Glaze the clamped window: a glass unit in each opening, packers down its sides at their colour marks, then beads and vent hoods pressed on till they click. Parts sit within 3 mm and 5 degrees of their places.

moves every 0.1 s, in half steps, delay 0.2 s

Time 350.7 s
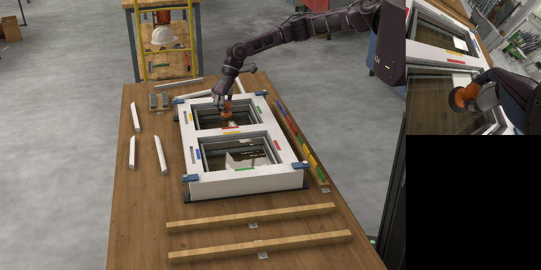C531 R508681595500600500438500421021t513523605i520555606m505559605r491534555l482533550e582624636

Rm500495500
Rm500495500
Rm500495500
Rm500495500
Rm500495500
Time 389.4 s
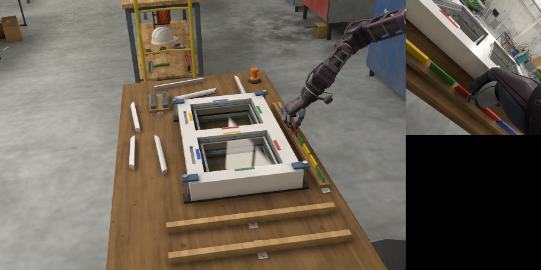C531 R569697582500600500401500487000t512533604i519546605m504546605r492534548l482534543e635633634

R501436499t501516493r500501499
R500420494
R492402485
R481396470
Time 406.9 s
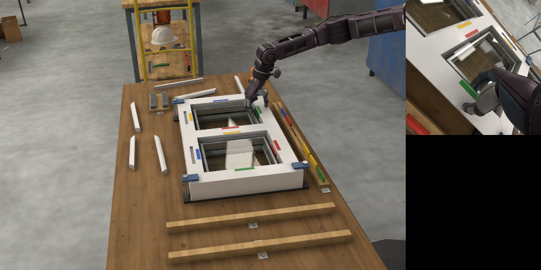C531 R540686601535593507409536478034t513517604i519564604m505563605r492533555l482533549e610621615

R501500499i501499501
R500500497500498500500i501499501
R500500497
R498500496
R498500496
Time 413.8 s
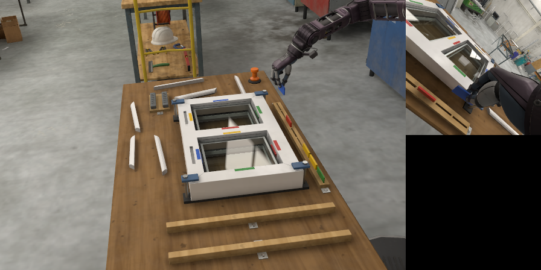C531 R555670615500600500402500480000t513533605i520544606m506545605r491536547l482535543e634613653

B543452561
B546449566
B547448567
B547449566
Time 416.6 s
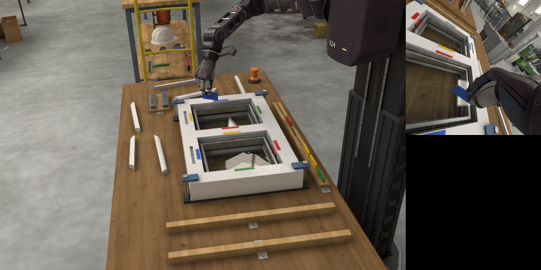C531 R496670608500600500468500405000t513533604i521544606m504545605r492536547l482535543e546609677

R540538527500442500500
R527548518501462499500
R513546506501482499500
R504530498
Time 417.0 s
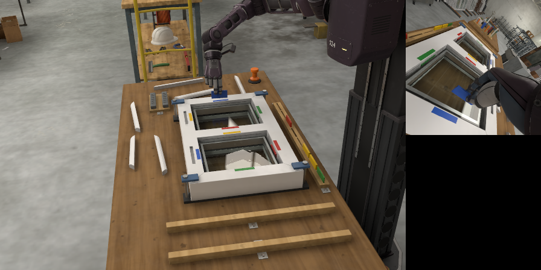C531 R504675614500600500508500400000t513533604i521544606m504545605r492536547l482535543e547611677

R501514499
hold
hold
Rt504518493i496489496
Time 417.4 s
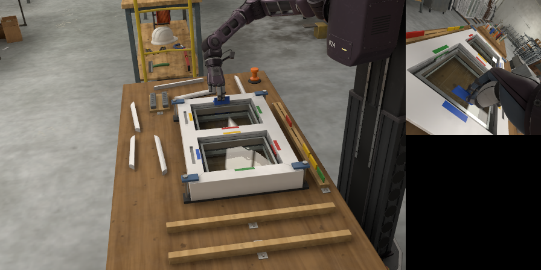C531 R504681614500600500512500401000t513533604i521544606m504545605r492536547l482535543e546613676

R500500503503502503500
R499504513509506502500
R498508520511510502500
R498512520511510502500
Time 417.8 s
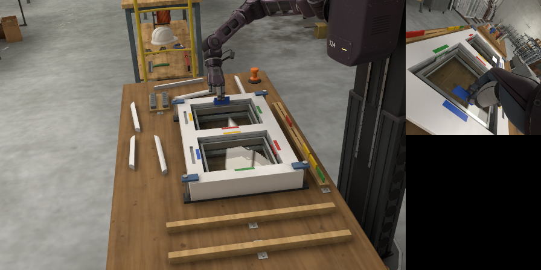C531 R504681616499600503510503401000t513533605i520544606m504545605r492536547l482535543e547612676

R500512516
R499512507
R500512500501502501500
R501512499
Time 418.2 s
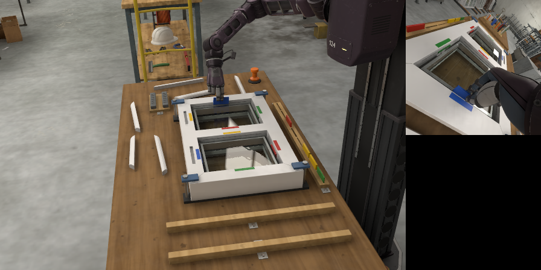C531 R504683619499600507506508400000t513533605i520544606m504545605r492536547l482535543e547612677

R503510500497500500500
R503508503491498498500
R502508504489500498500
R500508506489500498500
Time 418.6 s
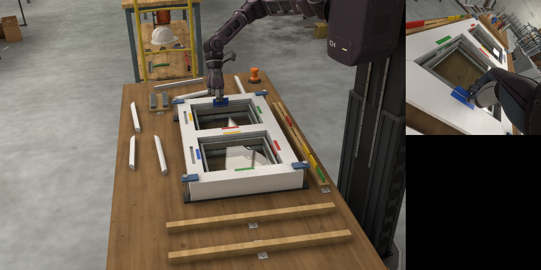C531 R504684619498600506505506400000t513533605i520544606m504545605r492536547l482535543e547613677

R501508501497500500500
R503508497510500501500
R504508493518500500500
R504508493520500502500
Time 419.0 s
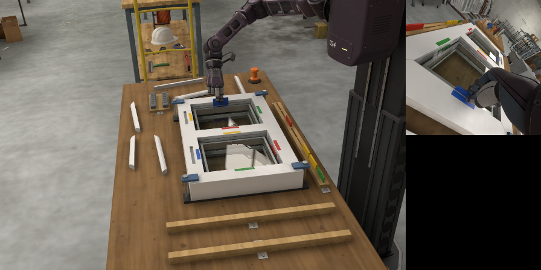C531 R503684619498600503505503400000t513533605i520544606m504545605r492536547l482535543e548613677

R502508491520500502500
R502504491520500502500e484492488
R502504491520500502500e485496487
R502504491517500502500e487498488
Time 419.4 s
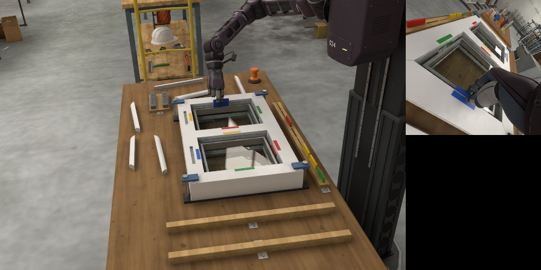C531 R504685619498599516505516401000t513533605i520544606m504545605r492536547l482535543e545612675

R501504493511500502500
R501502496507500501500m500493497
hold
hold
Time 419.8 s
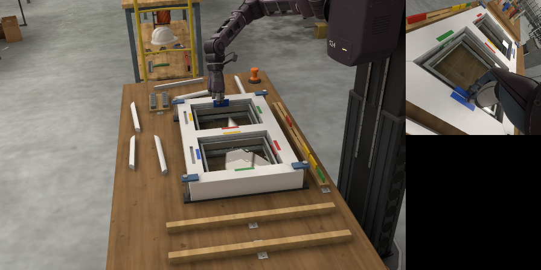C531 R504685618496597525505525403000t513532605i520544606m504545605r492536547l482535543e543612674

hold
R502500507499500499500t503516494i498491496m500494497
R500498516501500496500t503514495i498492497m500495498
R500496516513500498500t503513496i498493497m500496498
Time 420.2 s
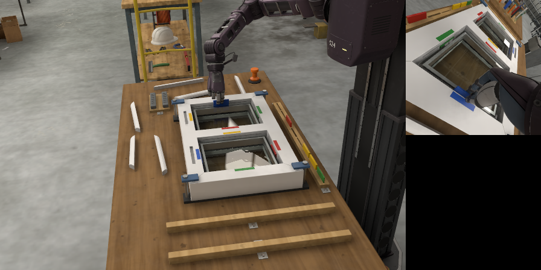C531 R504685618497597525505525403000t513533605i520544606m505545605r492536547l482535543e543612674

R499496510523500499500t502509497i498495498m500497499
R499498510520500502500t500502499i499497499m500498499
R498500514t499498500i500498499m500499499
R500504516504496501500t499495500i499500499m499500499
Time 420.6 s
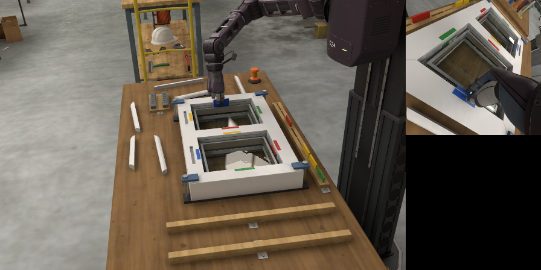C531 R504685620498594535505535406002t514533605i521548607m506549606r492536547l482535543e542612672

R500506516503494500500t499497501i499497499m499497499
R500508516503492500500t500496500i499497498m499498498
R500508516501490499500t500494500i499502498m500502498r500499501l500500501
R498508517503488500500t500489500i499510498m500508498r500500503
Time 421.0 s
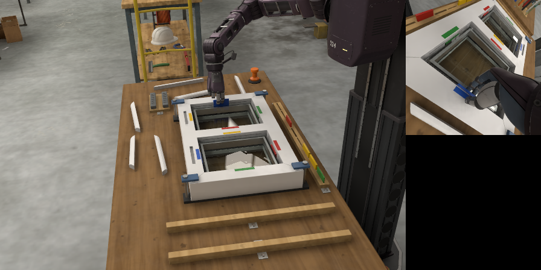C531 R503685621496594535509535407011t513530605i522553607m505553607r492536547l482535543e542612672

R500508516501488501500t500496499i498502497m500503498r500498505l500498504
R501506508501490501500t500492500i497506497m500508499r500499503l501497504
R501504501500492500500m500506499r500498503l501499504
R500504500t500495500r500499503l500500503
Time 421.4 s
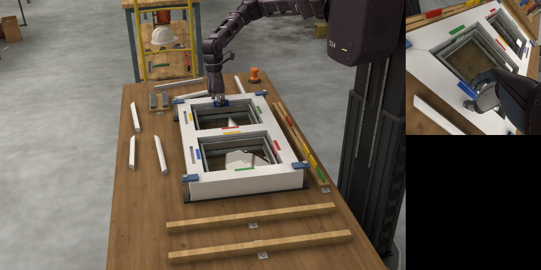C531 R503686623493593535516536408031t513520605i520564604m505564604r492534551l482532547e542612672

Ri499500500m500500501
Rr500500502
Ri500499501l501500501
Rm500499501r500500501
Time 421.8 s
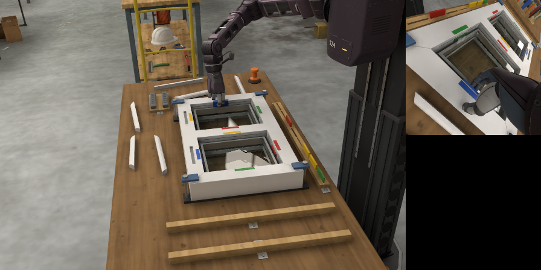C531 R503686623493594535517535408035t513517605i518564604m505564604r492534554l482533549e542612672

Ri500499501
Ri501499501m500500501
R501500499i501499501
Ri501499501
R501500496i501499501
hold
R502500494
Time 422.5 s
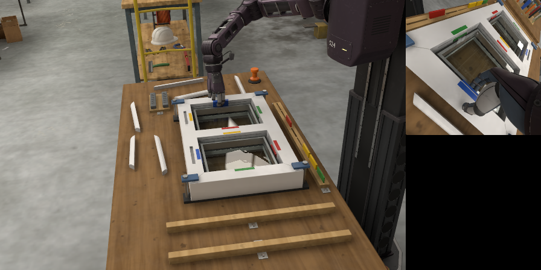C531 R503686623493594535517535408033t513517605i519562605m505563606r492534555l483533550e542612672

R504500493
R504498490
R502490489497500500500
R501472490490498499500
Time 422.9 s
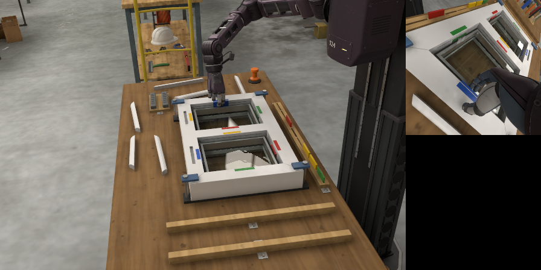C531 R503686621493594535517535408033t513517605i520561606m505563606r492534555l483533550e541612672

R501458496477498496500m500499500
R503454503463500491500
R502458507455500490500
R500466506458500493500
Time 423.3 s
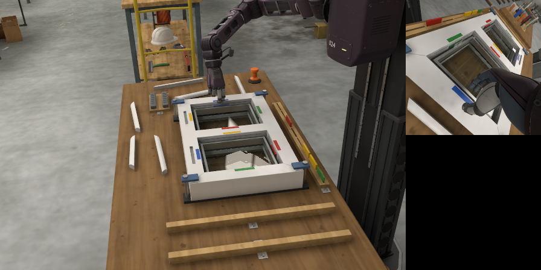C531 R503679620497599517519517403033t513517605i520562606m505563606r492534555l483533550e544610675

R499478501471500496500
R499488499486502498500
hold
hold
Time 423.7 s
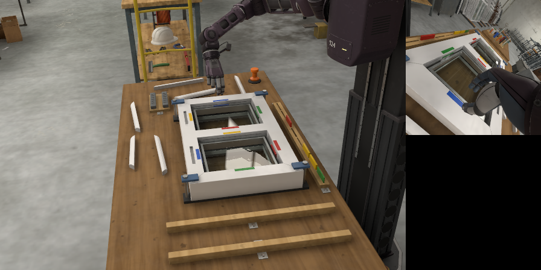C531 R503675621499600500519500402033t513517605i520562606m505562606r492534555l483533550e547609678

hold
hold
hold
R503500497
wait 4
B499498499
B499497498
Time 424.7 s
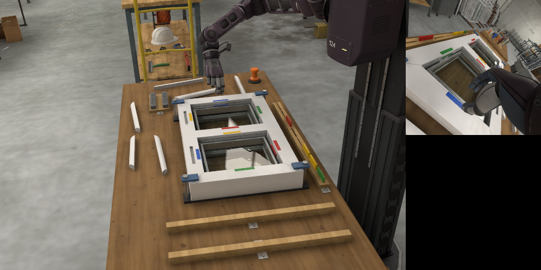C531 R503675620500600500519500402033t513517605i520562606m505562606r492534555l483533550e547609678

R503500500
hold
hold
hold
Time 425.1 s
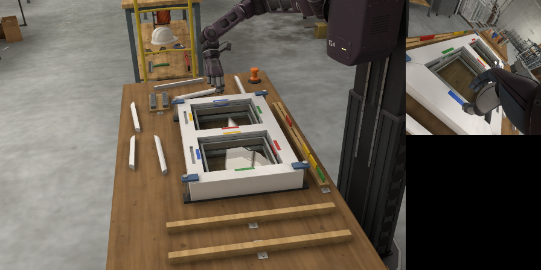C531 R503675622500600500518500402033t513517605i520562606m505562606r492534555l483533550e548609679

hold
hold
R529500488500480500500t500502500i500496500m500497500
R559500475500460500500t500505500i500493500m500494500
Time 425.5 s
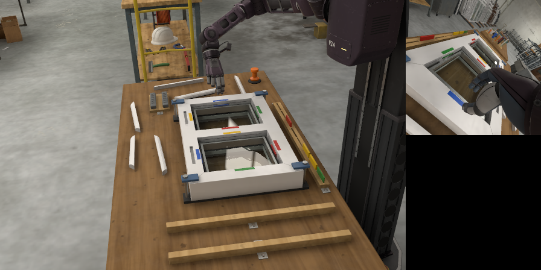C531 R503675622500600500518500402033t513517605i520562606m505562606r492534555l483533550e548609679

R587498465500444500500m500494500
R598498462500436500500t500505500
R604500458501430499500t500504499i500497499m500497499
R604500458501428499500t500502500i500500499m500499500
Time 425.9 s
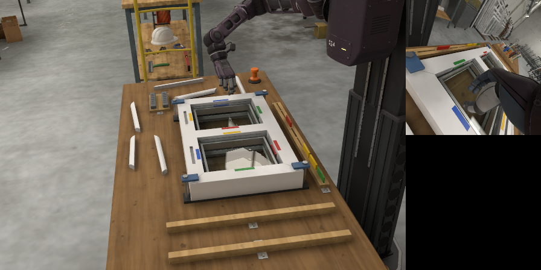C531 R520675615499600500555500417020t513522605i520555606m505556606r492534555l483533550e548610679

R604500458501430499500i500501500
R607500458500428500500
R604500458500430500500e465514461
R604500458500430497500e453506448
